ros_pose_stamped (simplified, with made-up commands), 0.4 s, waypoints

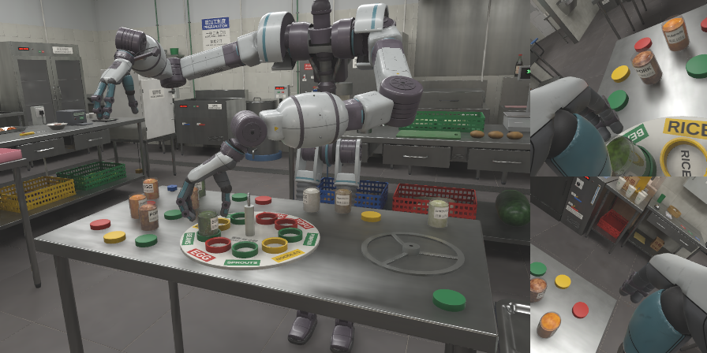R 618 -520 329, 0 0 -100, 100 0 0, 119, tips 21 -14 152, 30 130 154, 6 130 155. L 775 -122 82, 1 0 -100, -48 88 -1, 64, tips 21 -15 153, 30 -100 155, 6 -100 155. Base. Camera 1666 423 445, -89 -37 -25, -38 92 -3
right_pose: {position: {x: 0.6180, y: -0.5202, z: 0.3285}, orientation: {x: 0.707, y: 0.707, z: 0.000, w: 0.000}}
right_gripper: {position: 0.1190}
right_thumb: {thumb_x: 0.0213, thumb_y: -0.0136, thumb_z: 0.1519}
right_index: {index_x: 0.0300, index_y: 0.1296, index_z: 0.1536}
right_middle: {middle_x: 0.0057, middle_y: 0.1303, middle_z: 0.1545}
left_pose: {position: {x: 0.7750, y: -0.1216, z: 0.0820}, orientation: {x: -0.248, y: 0.969, z: -0.003, w: 0.002}}
left_gripper: {position: 0.0643}
left_thumb: {thumb_x: 0.0209, thumb_y: -0.0151, thumb_z: 0.1534}
left_index: {index_x: 0.0297, index_y: -0.1001, index_z: 0.1548}
left_middle: {middle_x: 0.0055, middle_y: -0.0995, middle_z: 0.1545}
base: {forward: 0.0000, left: 0.0000, turn_left: 0.000}

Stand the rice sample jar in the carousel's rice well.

right_pose: {position: {x: 0.6178, y: -0.5202, z: 0.3282}, orientation: {x: 0.707, y: 0.707, z: 0.000, w: 0.000}}
left_pose: {position: {x: 0.7500, y: -0.1061, z: 0.1520}, orientation: {x: -0.259, y: 0.966, z: 0.001, w: 0.002}}
left_gripper: {position: 0.0798}
left_thumb: {thumb_x: 0.0208, thumb_y: -0.0078, thumb_z: 0.1534}
left_index: {index_x: 0.0297, index_y: -0.1080, index_z: 0.1547}
left_middle: {middle_x: 0.0055, middle_y: -0.1079, middle_z: 0.1545}
